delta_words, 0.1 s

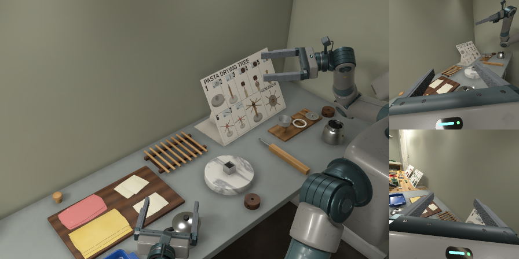R 239 717 1278, -99 13 7, 6 -6 100, 128. L -71 896 810, 9 7 99, 100 3 -9, 128. Base. Camera 1156, 0 61 79, 100 1 0

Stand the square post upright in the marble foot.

R left 1 near 1 tipaway 0 L right 0 tipaway 0 B487555468
